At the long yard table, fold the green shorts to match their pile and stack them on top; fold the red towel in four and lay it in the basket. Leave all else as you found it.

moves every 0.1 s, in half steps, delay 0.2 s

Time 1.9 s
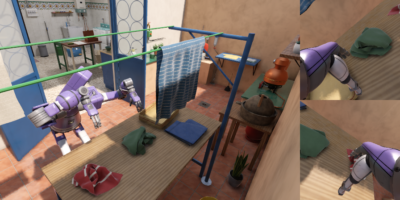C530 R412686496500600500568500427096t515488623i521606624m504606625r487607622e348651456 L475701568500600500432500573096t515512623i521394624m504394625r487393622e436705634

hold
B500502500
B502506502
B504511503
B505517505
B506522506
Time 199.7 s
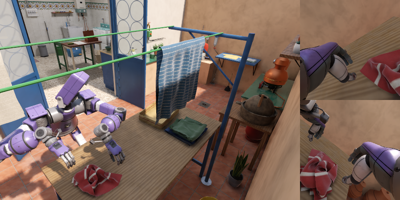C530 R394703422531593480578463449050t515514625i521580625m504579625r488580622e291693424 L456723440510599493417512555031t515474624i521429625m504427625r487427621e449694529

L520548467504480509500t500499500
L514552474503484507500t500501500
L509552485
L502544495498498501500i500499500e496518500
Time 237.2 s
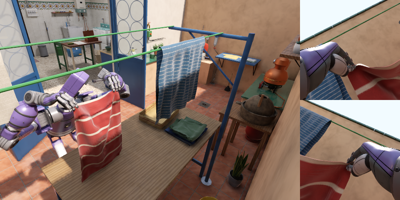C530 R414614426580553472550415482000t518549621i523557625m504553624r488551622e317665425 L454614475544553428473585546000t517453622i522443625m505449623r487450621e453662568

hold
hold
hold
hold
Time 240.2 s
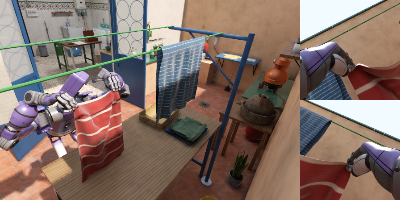C530 R414614426580553472550415482000t518549621i523557625m504553624r488551622e317665425 L454614475544553428473585546000t517453622i522443625m505449623r487450621e453662568

R498498496 L502498504501500502500
R496496495501498502500 L505496506
R494496492502498504500 L506496508501500502500
R493494490500498504500 L507494510503500501500
R493494490 L507494510503498503500
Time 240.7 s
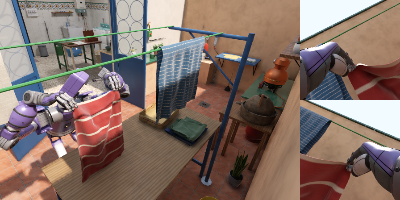C530 R414613425580554473551416482000t518549621i523557625m504553624r488551622e317665425 L455613476543554428472584546000t517453622i522443625m505449623r487450621e453662568

R495496494 L505496506
R496498495501500502500 L502498504
hold
hold
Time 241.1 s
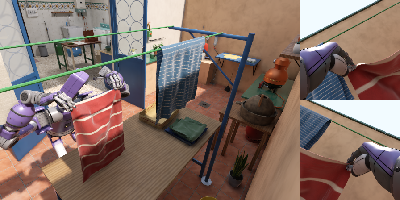C530 R412612423579556474553417483000t518549621i523557625m504553624r488551622e317664426 L456612478543556429470583547000t517453622i522443625m505449623r487450621e453661569

hold
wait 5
B499498502
B496495507
B492490515
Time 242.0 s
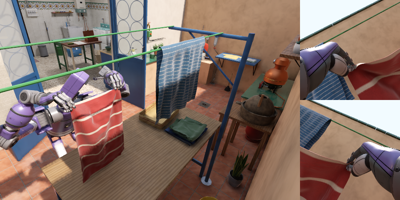C530 R412612424579556474553417482000t518549621i523557625m504553624r488551622e317664426 L456612478543556429470583547000t517453622i522443625m505449623r487450621e453661569

B488484522
B484479528
B482475533
B479471538
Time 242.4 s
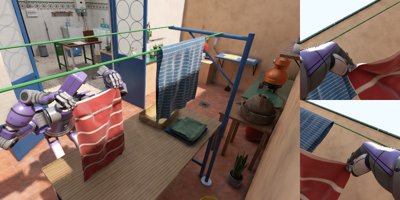C530 R413612427580556478554417485000t518549621i523557625m504553624r488551622e317664425 L453612484547556431468583546000t517453622i522443625m505449623r487450621e447661573

B477468543
B475465548
B474463549
B473462551
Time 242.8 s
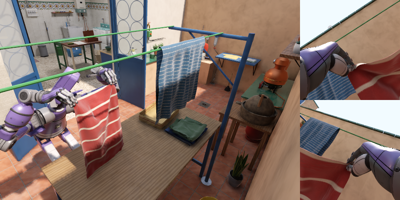C530 R411612435582556487555417492000t518549621i523557625m504553624r488551622e316664422 L444612496555556437463583541000t517453622i522443625m505449623r487450621e429661584

R499500498 L499500498 B473462551
B473462552
B474462551
B475464548
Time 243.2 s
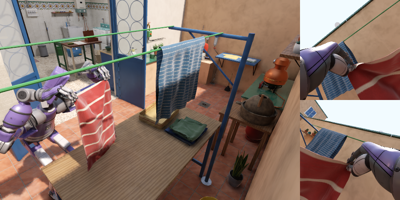C530 R408612445583556500556417500000t517549621i523556625m504553624r488551622e316664417 L431612511564556447457583535000t518453622i522443625m505449623r487450621e403661595

B476466545
B478469541
B481474535
B483478531
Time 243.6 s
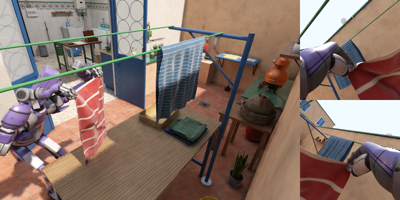C530 R403612455582556513555417509000t517549621i523556625m504553624r488551622e317664412 L416612523571556457452583528000t518453622i522443626m505449623r487450621e371661602

B486482526
B490487518
B494492511
B498496504
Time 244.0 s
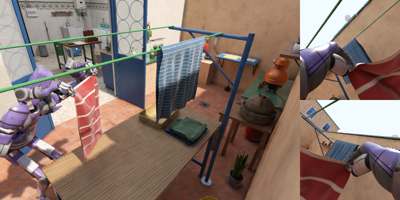C530 R400612459581556519554417513000t517549621i523556625m504553624r488551622e318664411 L408612528574556463450583525000t518452622i522443626m505449622r487450621e359661604

hold
hold
hold
hold
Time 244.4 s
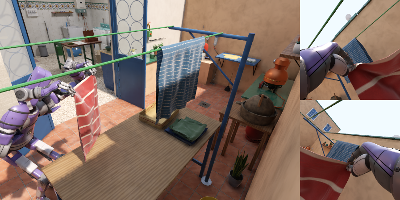C530 R400612459580556520554417514000t517549621i523556625m504553624r488551622e318664410 L407612529575556463450583524000t518452622i522443626m505449622r487450621e355661604

hold
hold
hold
hold
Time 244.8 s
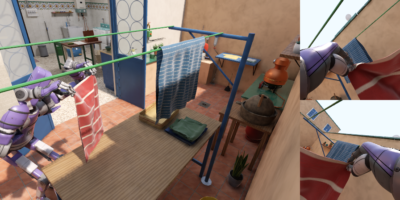C530 R400612460580556520554417514000t517549621i523556625m504553624r488551622e318664410 L407612529575556463450583524000t518452622i522443626m505449622r487450621e356661604

hold
hold
hold
hold
